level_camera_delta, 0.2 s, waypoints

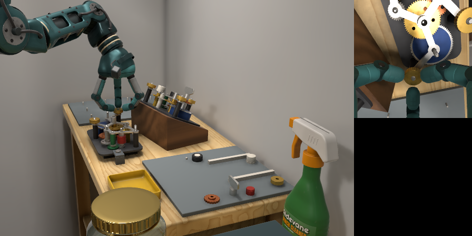R -150 313 977, 0 100 0, -93 0 38, 24, tips 0 -21 136, 17 10 137, -17 10 137. Base. Camera 379, 0 32 95, 100 -1 0

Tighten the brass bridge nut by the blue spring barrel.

R500502500500482500489t500506500i495497500m504497500 B500500500
